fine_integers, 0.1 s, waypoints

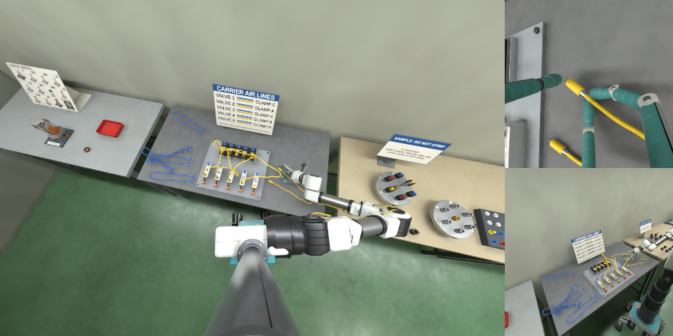R 425 -232 20, 50 39 -77, -60 -49 -63, 28, tips 0 -47 199, 6 4 199, -6 3 200. Base. Head -2 69. Camera 29 -13 1141, 36 -1 -93, -4 -100 -1
42483,-23242,1997,-22528,10779,-3894,2777,0,-4676,19916,610,368,19939,-609,337,19975,0,0,0,-370,12000

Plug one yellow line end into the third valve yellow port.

41989,-23150,1985,-20921,9925,-4569,2640,0,-4744,19905,554,339,19918,-616,311,19934,0,-1,-1,-370,12000
